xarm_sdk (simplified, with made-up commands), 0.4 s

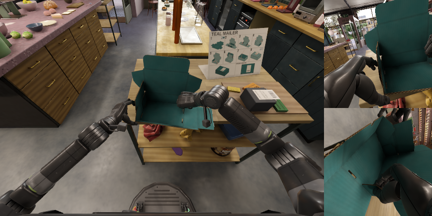R 508 -118 899, 50 -11 -86, 19 98 -2, 0, tips 15 38 124, 21 50 125, 4 51 124, -12 52 121, -27 49 109. L 442 133 923, 41 -46 -79, -90 -9 -42, 85, tips 15 2 124, 23 -100 125, 7 -96 125, -9 -40 66, -21 -39 59. Base. Head 0 49. Camera 80 1 1400, 64 0 -77, 0 -100 0
right.set_servo_cartesian([508.2, -117.9, 899.1, -178.9, 30.8, 169.5])
right.set_gripper_position(0)
right.move_thumb(14.6, 38.5, 123.6)
right.move_index(20.9, 49.7, 125.3)
right.move_middle(3.7, 51.1, 124.3)
right.move_ring(-11.9, 51.6, 121.2)
right.move_little(-27.2, 49.0, 109.3)
left.set_servo_cartesian([442.0, 133.0, 923.4, -152.0, -27.1, -97.9])
left.set_gripper_position(752)
left.move_thumb(15.4, 2.1, 124.2)
left.move_index(23.4, -99.9, 124.8)
left.move_middle(6.6, -95.6, 125.1)
left.move_ring(-9.5, -40.4, 65.8)
left.move_little(-21.4, -39.4, 59.4)
base.move(0.0, 0.0, 0.0)
head.move(0.0, 48.7)

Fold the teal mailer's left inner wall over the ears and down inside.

right.set_servo_cartesian([506.1, -118.4, 892.9, -178.5, 30.3, 169.9])
right.move_thumb(18.4, 71.6, 106.6)
right.move_index(17.8, 21.9, 109.2)
right.move_middle(4.4, 45.0, 121.1)
right.move_ring(-11.7, 48.7, 120.0)
right.move_little(-27.9, 49.7, 109.3)
left.set_servo_cartesian([467.5, 115.7, 939.6, -144.5, -23.6, -96.1])
left.set_gripper_position(713)
left.move_thumb(15.4, 2.0, 124.2)
left.move_index(24.6, -93.7, 125.2)
left.move_middle(5.9, -95.1, 125.1)
left.move_ring(-9.5, -39.7, 65.5)
left.move_little(-21.2, -39.5, 59.4)
base.move(-0.1, -0.2, 0.0)
head.move(0.1, 48.6)
